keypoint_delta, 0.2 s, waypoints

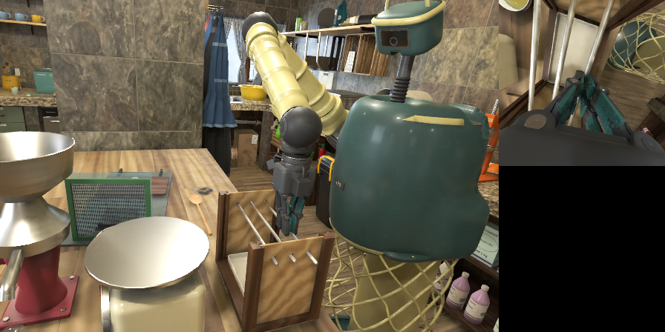R 117 361 626, 0 100 0, 94 0 33, 7. Base. Camera 557, 3 34 94, 100 -8 0

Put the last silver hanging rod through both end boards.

R497500507506500503493500499 B500500500
